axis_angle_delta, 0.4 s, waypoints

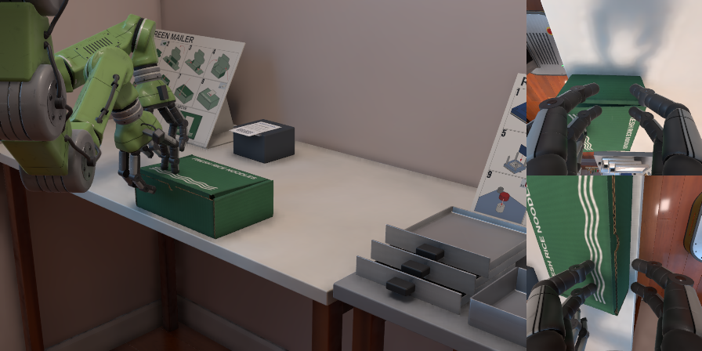R 477 47 868, 39 0 -92, -92 1 -39, 49, tips 18 -33 146, 18 31 146, -18 32 146, -18 -34 146. L 578 147 884, -1 -30 -95, 100 -1 0, 40, tips 19 28 147, 18 -28 147, -18 -26 149, -18 30 148. Base. Camera -416 -1129 1373, 68 66 -33, 70 -72 -1

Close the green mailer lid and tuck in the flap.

right position: -1.3 0.1 -1.2; rotation: -0.11 -0.99 -0.01 2.0; gripper: 6.6; thumb: 0.0 -0.8 0.1; index: 0.0 0.9 0.1; middle: 0.0 0.9 0.1; ring: 0.0 -1.1 0.1
left position: -0.9 1.7 2.6; rotation: 0.83 -0.56 0.04 0.3; gripper: 4.0; thumb: 0.0 0.1 0.0; index: 0.0 0.0 0.0; middle: 0.0 -0.2 -0.2; ring: 0.0 -0.1 -0.1
base: 0.0 0.0 0.0
